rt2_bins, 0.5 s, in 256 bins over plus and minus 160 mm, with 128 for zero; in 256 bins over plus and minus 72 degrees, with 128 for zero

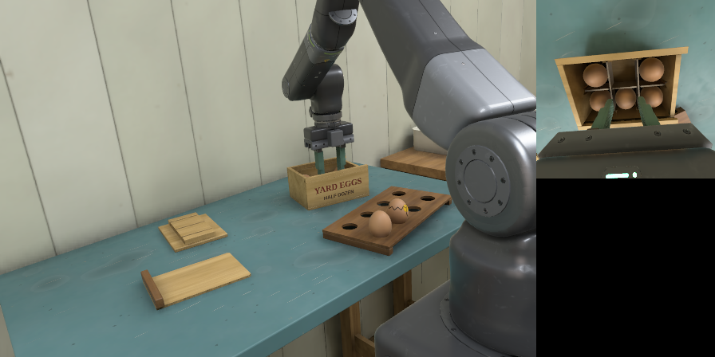R 628 -252 69, 0 0 -100, -28 -96 0, 43. Base. Camera -143 460 405, 79 -53 -30, -59 -80 -11

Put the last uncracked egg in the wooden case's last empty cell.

0 89 145 163 128 128 128 143 128 128 128
